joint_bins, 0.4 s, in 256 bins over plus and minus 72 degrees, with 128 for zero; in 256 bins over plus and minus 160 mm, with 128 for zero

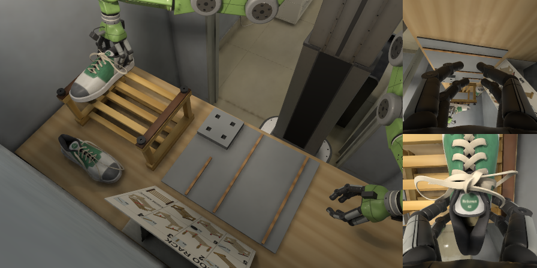R joints 58 28 58 14 51 -112 69, 447 -670 241, 28 0 -96, 1 -100 0, 69, tips 19 -40 146, 18 45 147, -18 43 147, -18 -42 146. L joints 24 -7 43 75 104 -155 -113, 478 222 176, 10 -56 -82, 98 18 0, 23, tips 18 19 146, 18 -19 146, -18 -8 147, -18 31 147. Torso joints 819. Base. Camera 878 60 1024, -38 -31 -87, -57 82 -4

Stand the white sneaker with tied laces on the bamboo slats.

128 128 127 128 128 129 128 108 128 125 130 128 132 130 128 132 130 128 124 130 128 128 128 128 128 128 128 46 128 128 128 128 128 128 128 128 128 128 128 128 128 128 128 128
